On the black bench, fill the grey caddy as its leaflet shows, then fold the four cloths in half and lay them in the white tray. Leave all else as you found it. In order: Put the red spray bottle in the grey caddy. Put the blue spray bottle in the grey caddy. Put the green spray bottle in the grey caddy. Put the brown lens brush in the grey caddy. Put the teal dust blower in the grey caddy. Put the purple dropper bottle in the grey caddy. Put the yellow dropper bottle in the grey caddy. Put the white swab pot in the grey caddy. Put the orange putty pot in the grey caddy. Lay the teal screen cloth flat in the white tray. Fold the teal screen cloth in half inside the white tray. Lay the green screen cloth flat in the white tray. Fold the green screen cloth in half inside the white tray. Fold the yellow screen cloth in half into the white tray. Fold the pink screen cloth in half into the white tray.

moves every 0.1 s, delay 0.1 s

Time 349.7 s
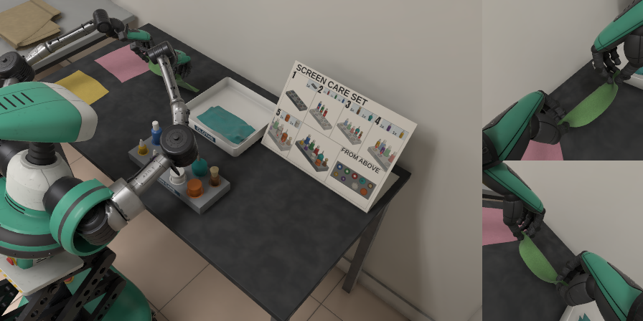C549 R439754573493599512533491594000t515542622i521556625m504556624r487552622l472554609e457728464 L414754597514599496421509440000t516458623i521444625m504444624r487448622l473447609e313734554

R504478502503503499500 L505479503502501498500
R505478501502502498500e495489499 L504478502502500498500
R506478500502502498500e495487499 L504478501502500498500
R505478500502502498500 L504478500502500498500
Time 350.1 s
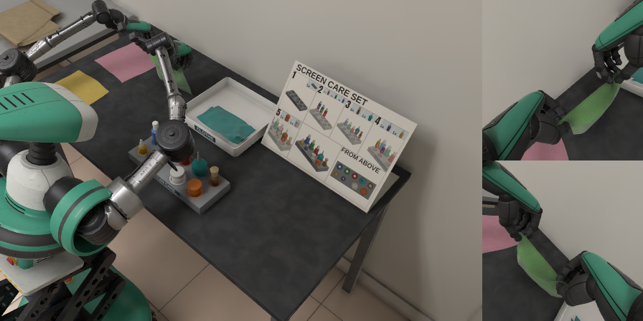C549 R441745574495599515537488592000t515542622i521556625m504556624r487552622l472554609e454723465 L416746599516599498420512441000t516458623i521444625m504444624r487448622l473447609e316731554

R505478500502501498500 L504478500502500498500m500502500
R505478500503501498500 L505478501502500498500
R505478499503502499500 L504478501502500498500
R505478499502502499500 L504478501502500499500
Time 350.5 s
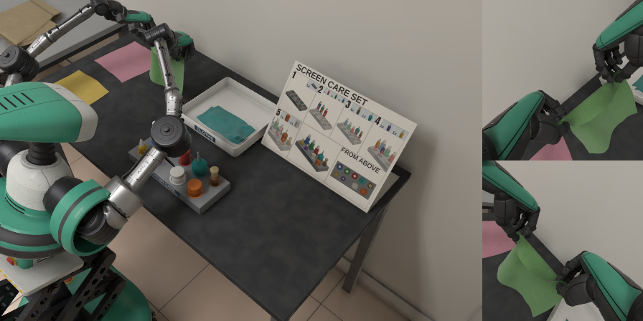C549 R444736575498598517539485591000t515542622i521556625m504556624r487552622l472554609e452719464 L418736599519598501421516441000t516458623i521444625m504444625r487448622l473447609e320728553

R505478500502502499500 L504479501502500499500r500501500
R504482500502501499500 L503483500502500498500
R503487500501501499500 L502488500
L501493500
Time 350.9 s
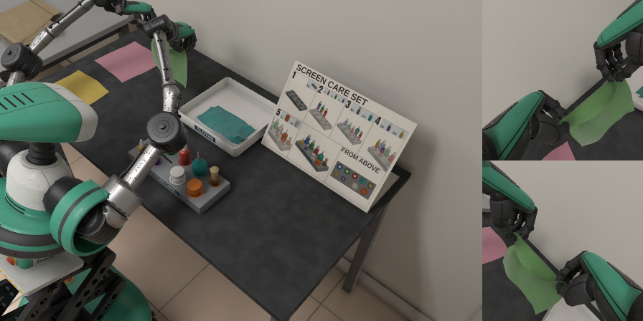C549 R446726575500598521541481589000t515542622i521556625m504556624r487552622l472554609e450716465 L420727600522598503421520442000t516458623i521444625m504445625r487449622l473447609e323725553

R500498500
L500499500
hold
hold
